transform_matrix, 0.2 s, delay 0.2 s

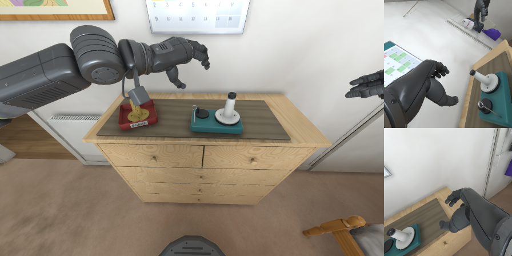R 434 -391 251, 57 51 -64, 67 -74 0, 50, tips 15 14 124, 24 79 125, 6 79 125, -10 40 66, -21 39 59. L 515 1 251, 58 -41 -71, -22 76 -62, 70, tips 15 -4 124, 21 -89 126, 4 -89 125, -13 -90 122, -28 -91 109. Base. Camera 143 0 397, 72 1 -69, 1 -100 0
right matrix: 0.474 0.670 0.571 0.434 0.431 -0.742 0.513 -0.391 0.768 0.003 -0.641 0.251; gripper: 0.050; thumb: 0.015 0.014 0.124; index: 0.024 0.079 0.125; middle: 0.006 0.079 0.125; ring: -0.010 0.040 0.066; little: -0.021 0.039 0.059
left matrix: -0.785 -0.218 0.580 0.515 -0.511 0.757 -0.407 0.001 -0.351 -0.615 -0.706 0.251; gripper: 0.070; thumb: 0.015 -0.004 0.124; index: 0.021 -0.089 0.126; middle: 0.004 -0.089 0.125; ring: -0.013 -0.090 0.122; little: -0.028 -0.091 0.109
base: 0.000 0.000 0.000

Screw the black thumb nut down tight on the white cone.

done
